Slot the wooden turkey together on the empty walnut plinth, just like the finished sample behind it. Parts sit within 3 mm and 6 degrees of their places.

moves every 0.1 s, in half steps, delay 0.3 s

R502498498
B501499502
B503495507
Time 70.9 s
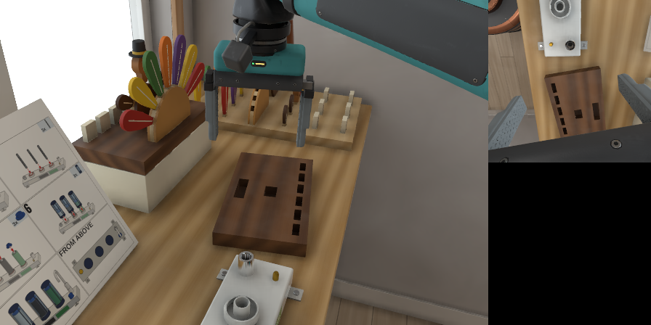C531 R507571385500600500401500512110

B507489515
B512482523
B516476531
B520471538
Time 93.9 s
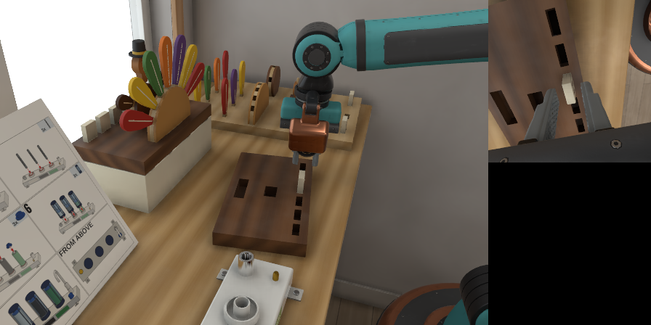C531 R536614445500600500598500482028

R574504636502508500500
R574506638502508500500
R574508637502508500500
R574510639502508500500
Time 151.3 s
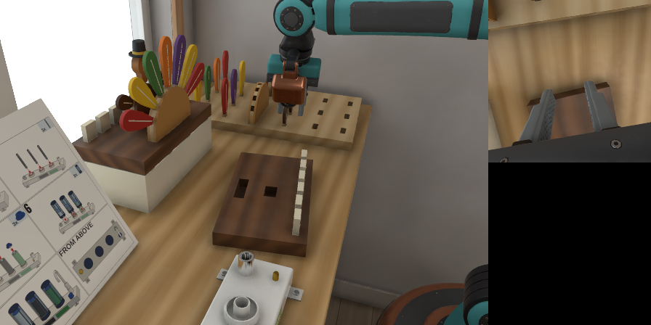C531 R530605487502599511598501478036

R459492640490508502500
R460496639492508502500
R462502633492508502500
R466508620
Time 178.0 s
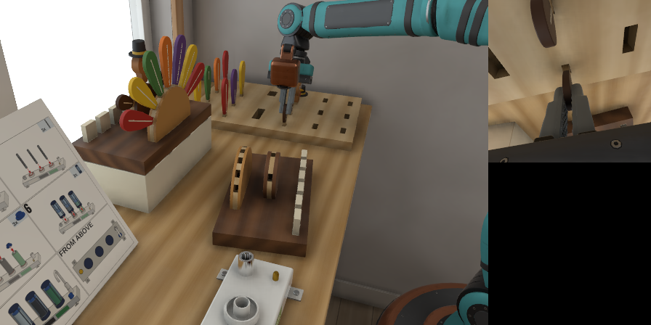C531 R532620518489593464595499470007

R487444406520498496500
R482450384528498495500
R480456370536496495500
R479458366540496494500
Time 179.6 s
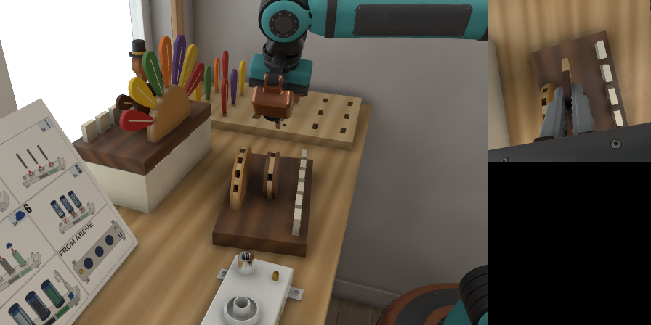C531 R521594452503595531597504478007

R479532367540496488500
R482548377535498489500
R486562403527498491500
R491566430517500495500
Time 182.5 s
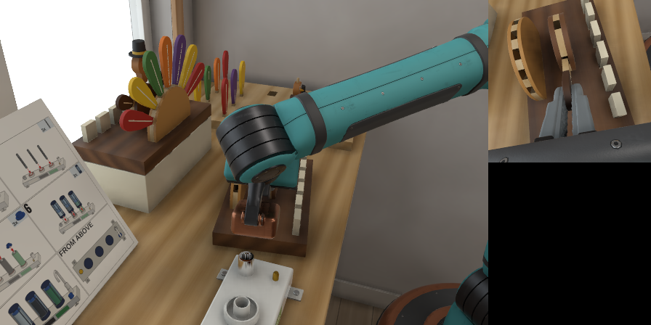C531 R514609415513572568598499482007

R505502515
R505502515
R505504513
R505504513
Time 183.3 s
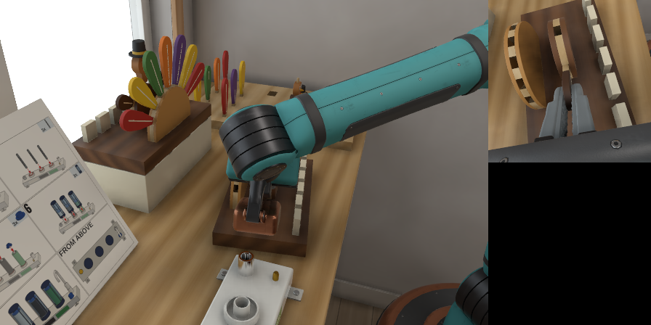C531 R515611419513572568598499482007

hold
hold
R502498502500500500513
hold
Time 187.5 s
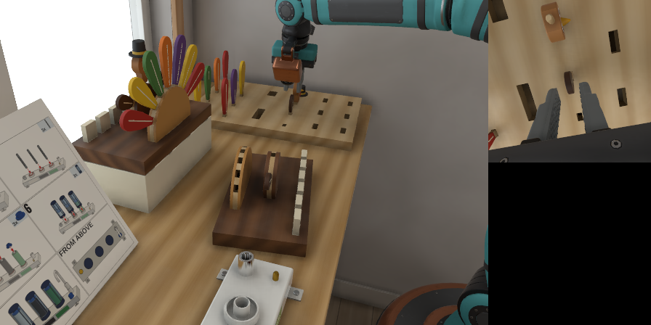C531 R539612538505599516595500469024

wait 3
R500496494
hold
hold
R501498496
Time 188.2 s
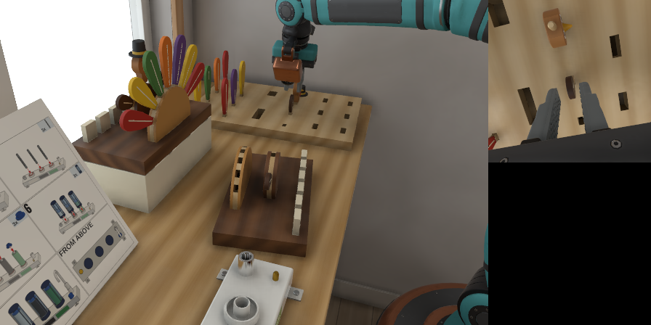C531 R539612538505599516595500469024

hold
hold
R499516498
R499534498
R499552498
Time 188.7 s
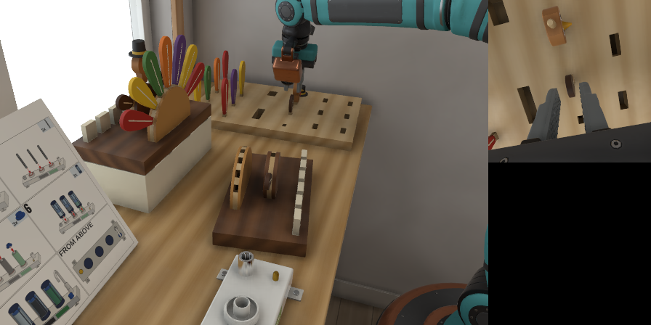C531 R539612538505599516595500469024

R499554498
R501540497
R501520497
hold
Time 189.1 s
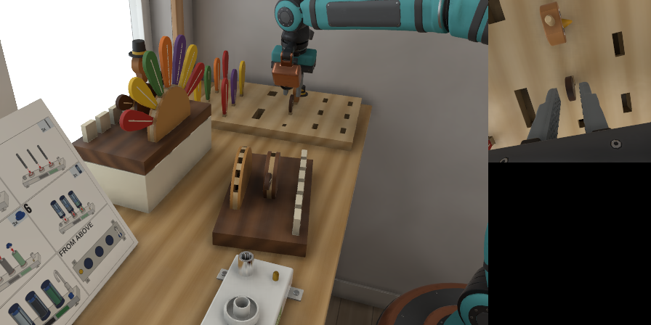C531 R538617538505599516595500469024

R503498497500500500476
R501498497
hold
hold
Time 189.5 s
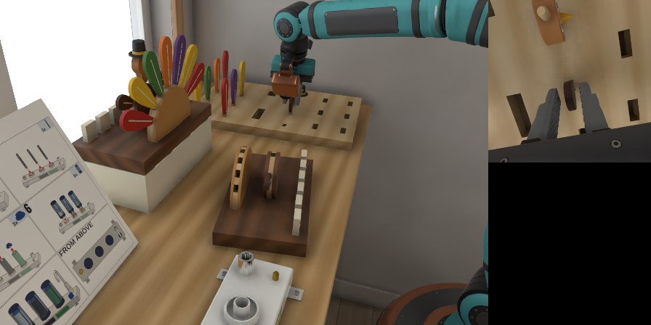C531 R538622538505599516595500469024

R501496497
R501484497
R501468497
R500444494
R500428487498500501500
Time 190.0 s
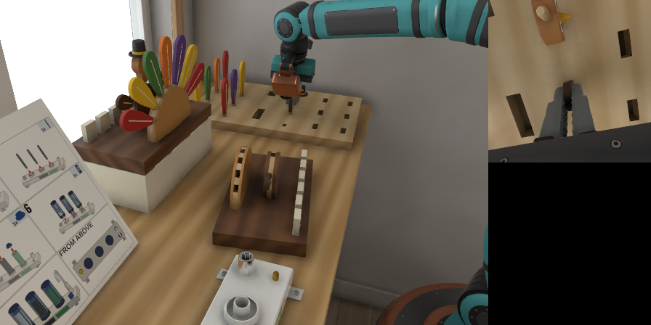C531 R538622538505599516595500469007

R494420468490498503500
R491424446482498504500
R487436426470496505500
R484450415460496506500
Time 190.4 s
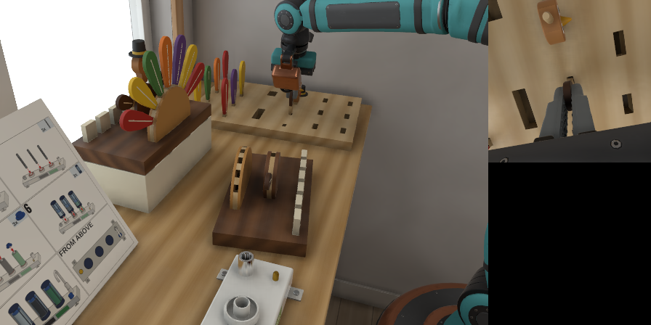C531 R538615537505599516595500469007

R482462409452494509500
R481474403448494509500
R481482399447494511500
R481490395447494511500
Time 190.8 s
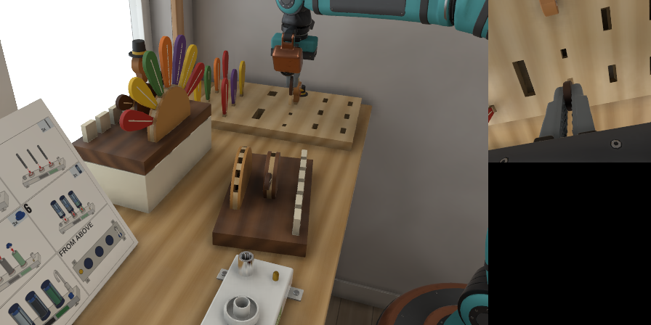C531 R536605528503600503596498471007

R480496396447494512500
R479502394447494512500
R478506392448494513500
R479508392447494512500
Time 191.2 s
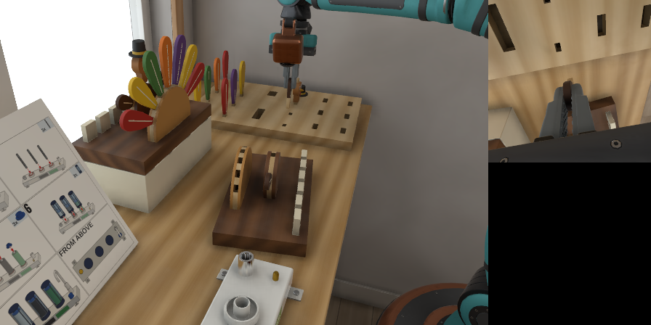C531 R533602513498597476597496475007

R480512390448496514500
R479514390448496513500
R478516388448496514500
R477516388450496514500
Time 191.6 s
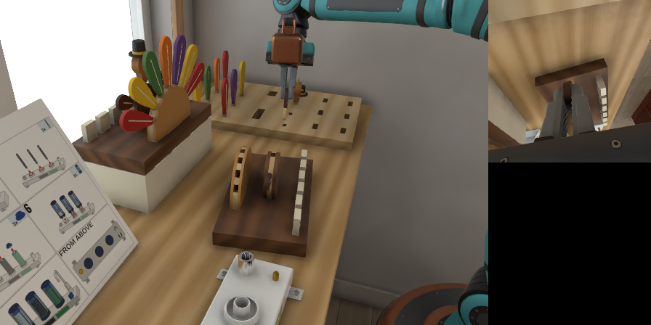C531 R530602496493586450598496480007

R478512388457498512500
R479508392467498510500
R485506409479500506500
R489506433
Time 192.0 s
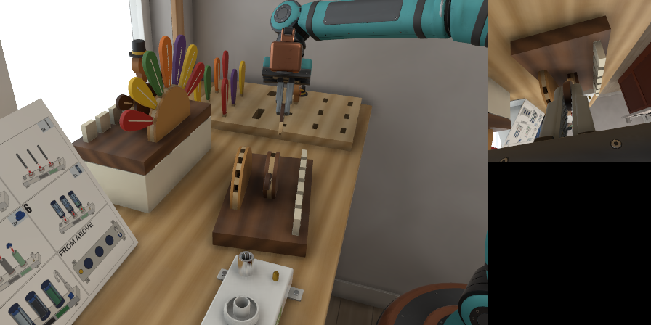C531 R526605479489569428599498483007

R494504461494500501500
R497502480
hold
hold
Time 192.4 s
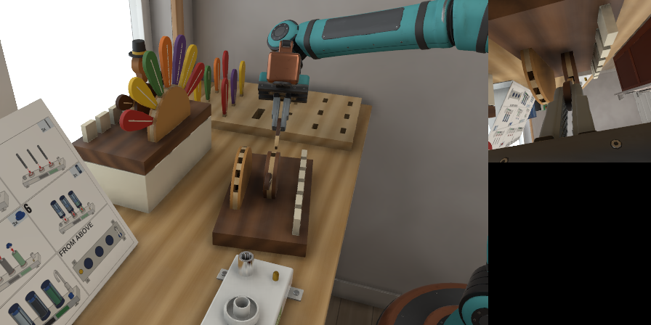C531 R523606464487557419599499484007

hold
hold
hold
R502498500
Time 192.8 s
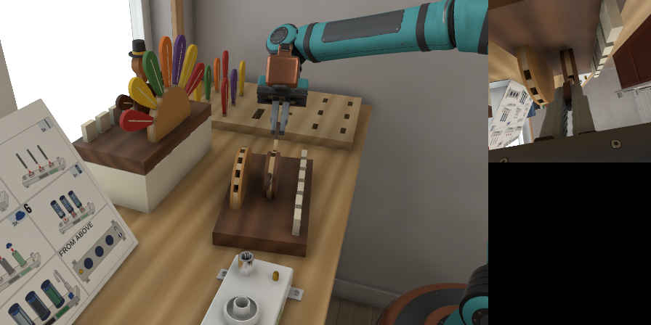C531 R522607462487556418599499484007

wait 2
R504500497
R503502493
R502504489
R500504486
R499504484
R499504484
R499504484
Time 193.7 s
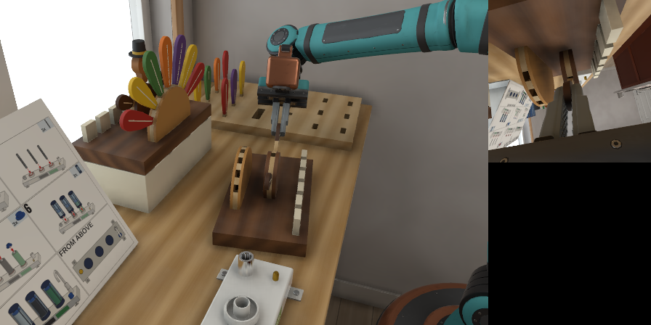C531 R523608461487556418599499484007

R499504484
R499504484
R499504484
R500504486
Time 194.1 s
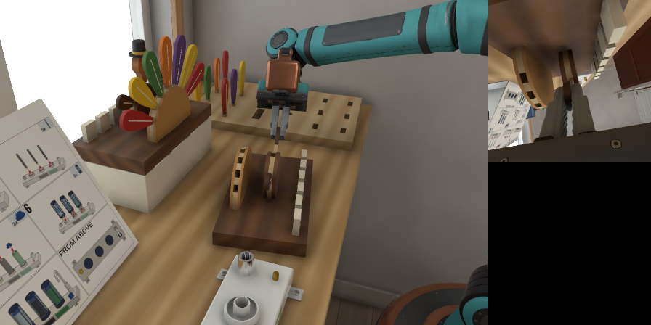C531 R522609459487556418599499484007

R500504486
R500504486
R499504484
R500504486
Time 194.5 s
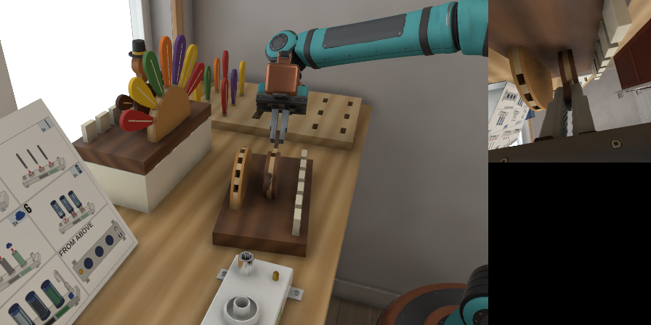C531 R522610457487556418599499484007

hold
hold
hold
hold
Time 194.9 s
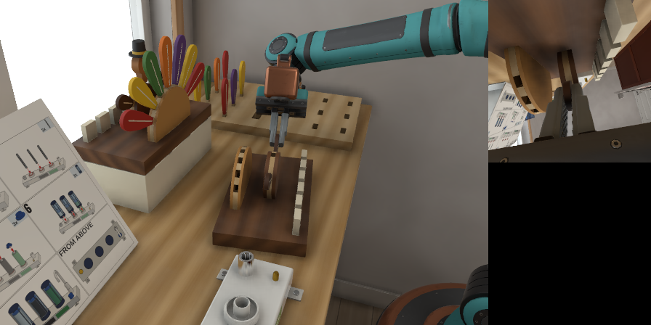C531 R521611455487556418599499484007

R502498498500500502513
hold
hold
hold
R503494506
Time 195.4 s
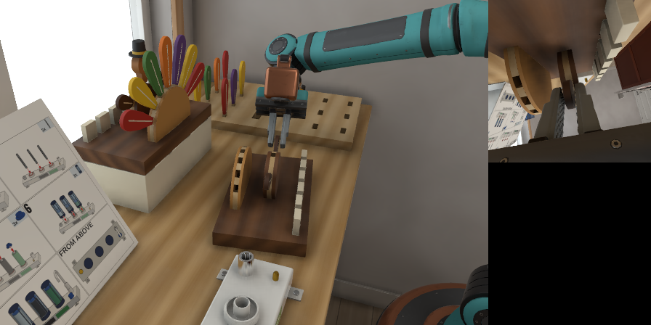C531 R521611454487556418599500484020

R505490515
R506480538
R511468565
R505460592504502497500
R492456615512504496500
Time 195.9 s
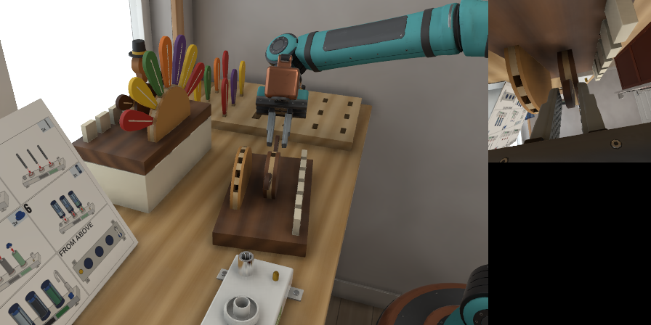C531 R522610455487556418599500484020

R472460626519506495504
R456464631527506493500
R442470632531508492500
R433474631535508491500
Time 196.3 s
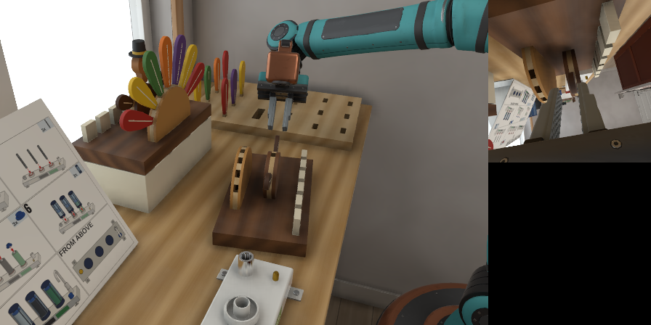C531 R522605468486557419599500483020

R430478632535508491500
R428482632537510492500
R427484633537510492500
R426486632537510493500
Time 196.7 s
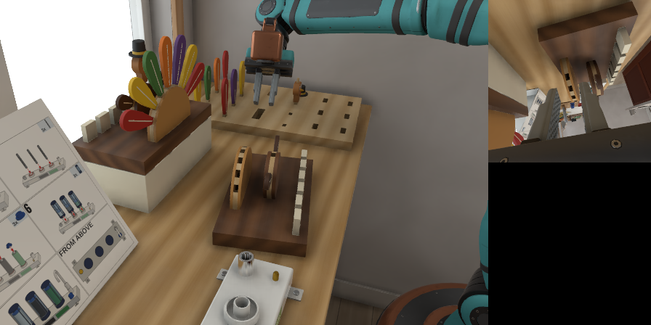C531 R514600489486569429598499479024

R428488630533510494500
R433492621530508496500
R445498601522506498500
R461504572
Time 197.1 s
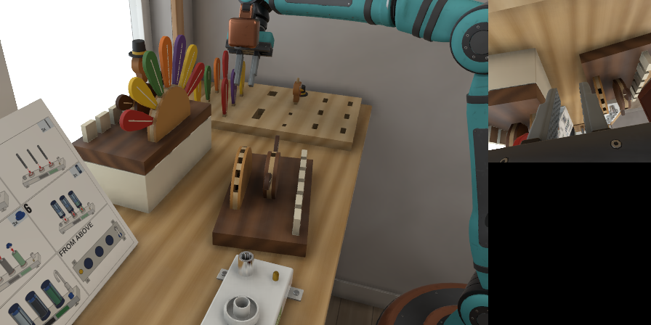C531 R503598510487582445597498474024

R475506543
hold
hold
hold
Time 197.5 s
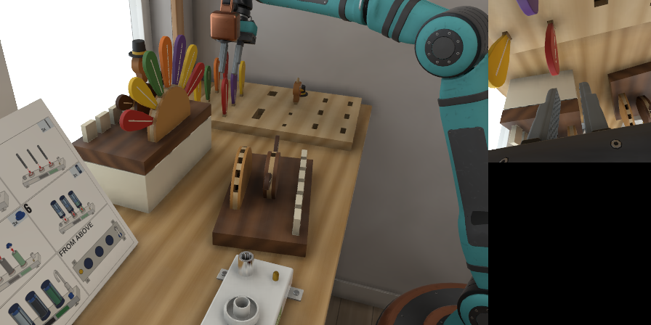C531 R493597528487589457596500471024

hold
R501508497
R501520497502502499500
R501542497
R501556497
